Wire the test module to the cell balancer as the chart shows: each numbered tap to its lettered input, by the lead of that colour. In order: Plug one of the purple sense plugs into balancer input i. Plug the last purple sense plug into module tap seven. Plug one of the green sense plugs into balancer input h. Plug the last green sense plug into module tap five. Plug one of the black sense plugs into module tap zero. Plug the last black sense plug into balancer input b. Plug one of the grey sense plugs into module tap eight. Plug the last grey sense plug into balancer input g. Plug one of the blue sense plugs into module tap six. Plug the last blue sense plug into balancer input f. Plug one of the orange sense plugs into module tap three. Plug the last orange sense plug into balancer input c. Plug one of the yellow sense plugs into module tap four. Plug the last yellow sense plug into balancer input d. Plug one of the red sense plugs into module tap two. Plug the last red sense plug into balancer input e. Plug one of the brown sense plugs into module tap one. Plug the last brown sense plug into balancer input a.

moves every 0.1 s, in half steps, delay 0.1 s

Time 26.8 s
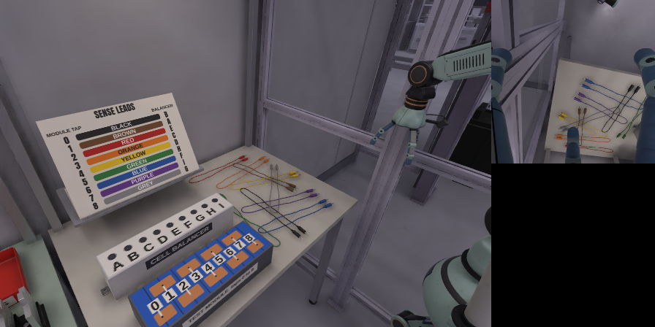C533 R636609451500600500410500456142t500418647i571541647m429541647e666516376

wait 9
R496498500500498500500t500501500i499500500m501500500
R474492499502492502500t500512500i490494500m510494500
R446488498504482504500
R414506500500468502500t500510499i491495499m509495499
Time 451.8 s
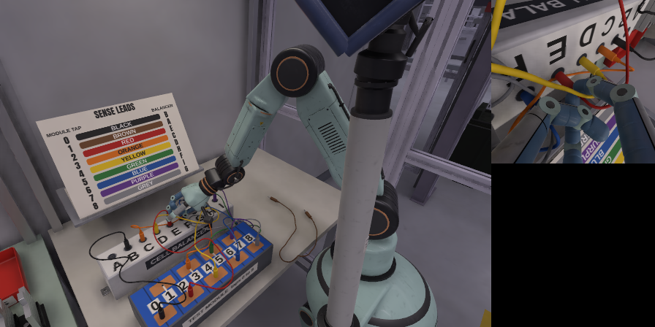C533 R445652407425564482437423489015t500528600i509503642m492503642e531536403

hold
Rt500500501i507504499m493504499
Rt500500502
Ri507504499m493504499
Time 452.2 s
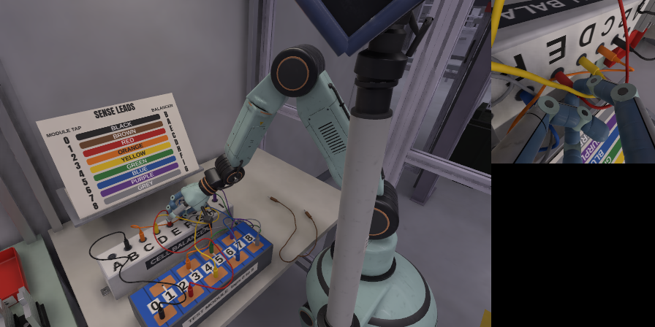C533 R445652407425564482437423489018t500528601i511504641m490504641e531535403

Ri507504498m492504499
Rt500500498i511508503m488508503
Ri509507505m490507505
Ri504504504m495504504
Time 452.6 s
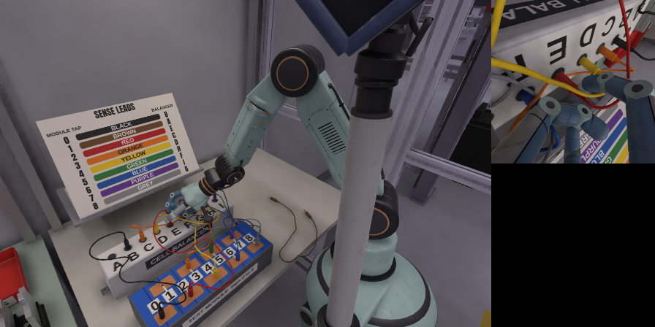C533 R445652407425564482437423489035t500528601i522511642m479511642e531536403

Ri501502503m498502503
hold
Rt500500501
hold
Rt500500502
R502496500498502500500t500500502
R506484502492504500500
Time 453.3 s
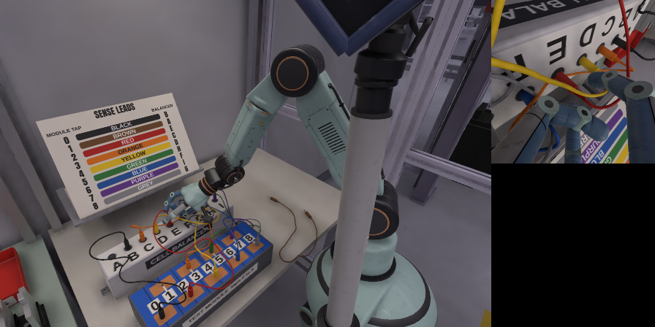C533 R445652407425564482437423489041t500528601i524514646m475514646e531535403

R510470504482506499500
R506470504466508493500
R498474504451510488500
R492480504447510478500
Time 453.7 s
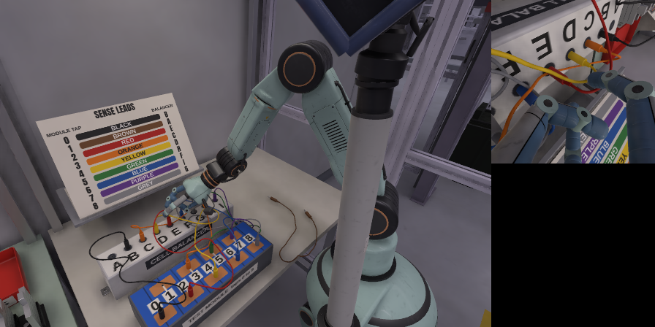C533 R447646407426562474434425508041t500528603i524514646m475514646e534533404

R490482502449508470500
R490482500454508464500
R490482500460508458500
R488484501470508449500
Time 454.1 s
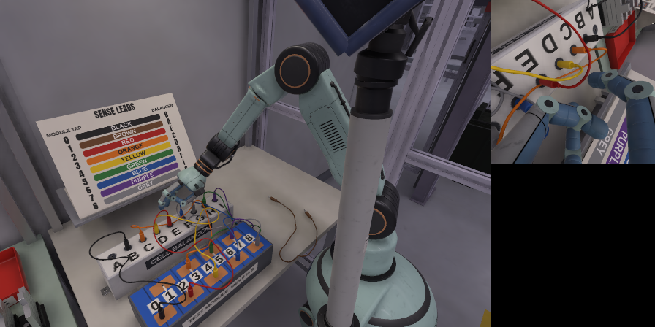C533 R445642407439565456421450536041t500528603i524514646m475514646e534535407

R488484501480510445500
R488484499492514444500
R488484497504518444500
R488484497514522447500
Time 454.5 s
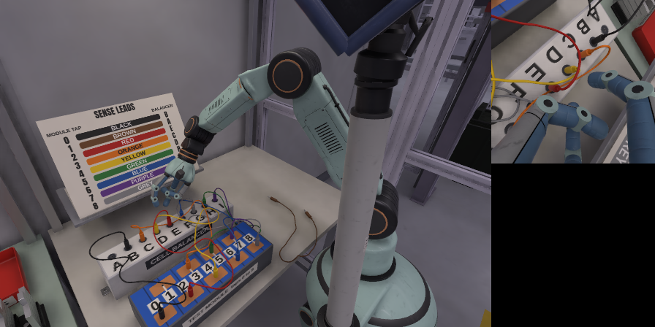C533 R443639407464580451413489548041t500528603i524514646m475514646e530538407

R486486497520528451500
R486488495526532457500
R486486495530534461500
R486486493535536468500
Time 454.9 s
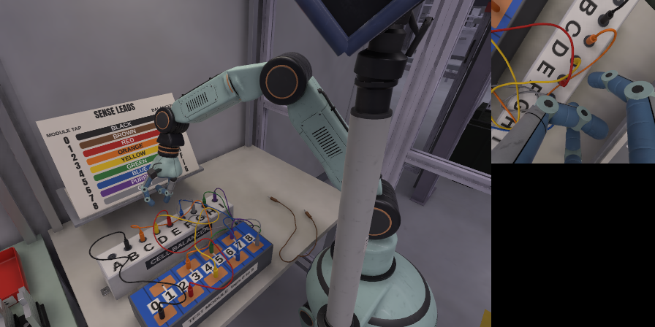C533 R441636407487595471425509565041t500528603i524514646m475514646e525539401

R486490493539536474500
R482496493533528483500
R480502495522520491500
R488504499512510497500
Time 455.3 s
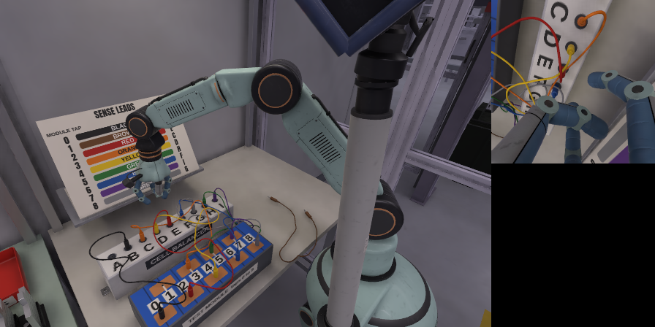C533 R438634406499600497443502582041t500528603i524514646m475514646e519542394

hold
R502500500500500500500
hold
R500502500t500490511i508505495m492505495
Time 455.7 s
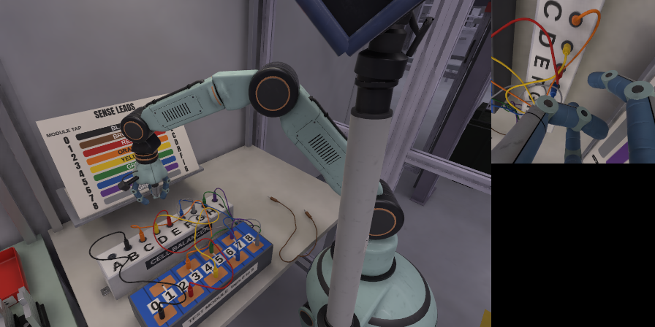C533 R437635406500600500446500584041t500528603i524514646m475514646e517543393

R498508502500492500500t500463528i503502486m497502486
R496512504500482500500t500457527
R494514504500480500500t500468517i496498492m504498492
R494514504500480500500i493496498m508495498
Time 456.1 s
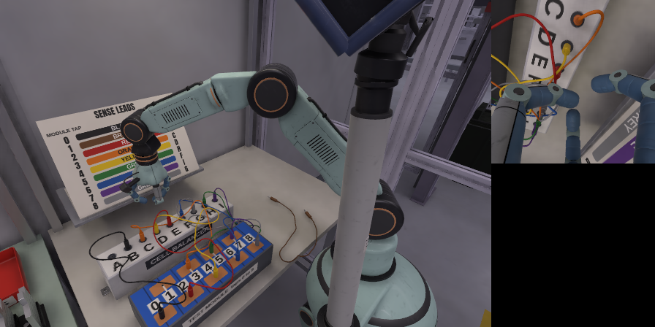C533 R436636407500600500439500579031t500492630i527515634m473516634e517544393

R496510502500488500500i489494500m511494500
Ri490494500m511494500
Rt500504498i497498497m503498497
Rt500499500i497498499m504498499
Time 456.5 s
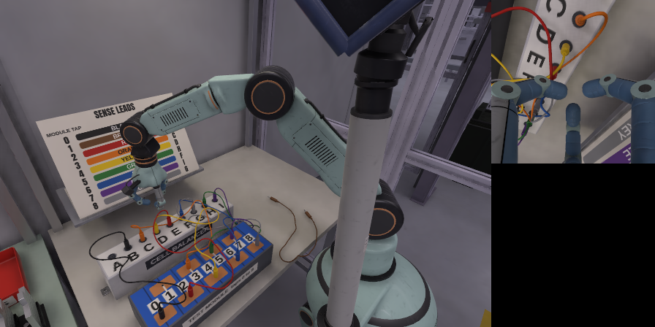C533 R436638407500600500433500575020t500484633i516510633m484510633e515545394

R500502500t500502498i495497497m505497497
R500512500t500505496i490494494m510494494
R502524500t500499501i499500501m500500501
R502534500
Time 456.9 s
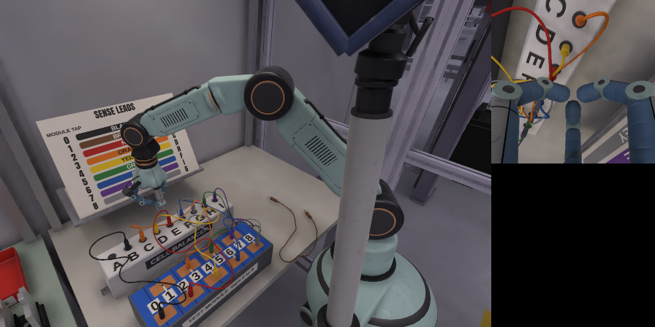C533 R436640407500600500433500575007t500488629i510506628m490506628e515545394

R500542500
R500546498i502501502
R502546498
R504546498
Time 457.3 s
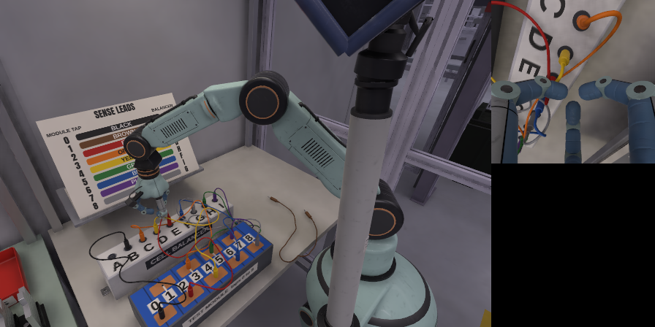C533 R436649407501600500433501575016t500484632i513508632m486508632e513548394

R504546496t500499501
R504538496
R504528496t500498501
R502514498
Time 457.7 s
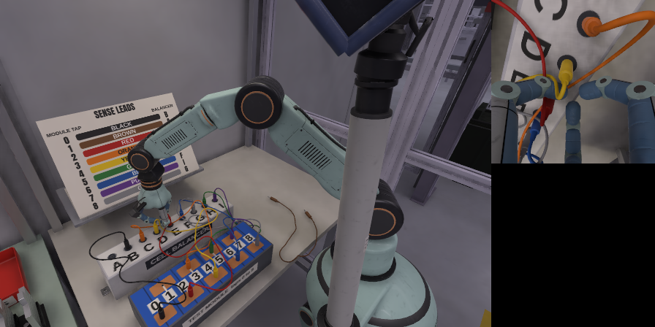C533 R437658406500600500433501575016t500484632i514508633m486508632e510551395

hold
hold
R498510500
R498518500
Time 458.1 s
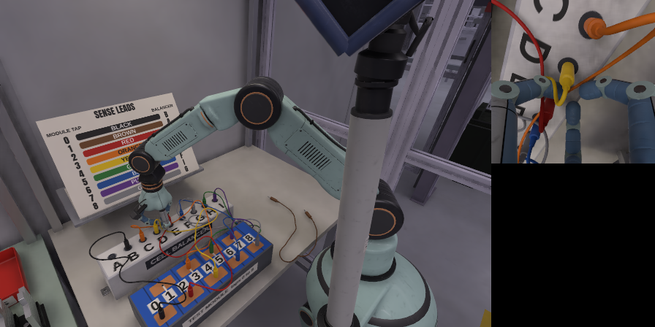C533 R437659406500600500433500575017t500483633i514508633m486508632e510551395

R498514502
hold
R500504500
Rt500500501
Rt500505501i496497500m504498500
Rt500505500
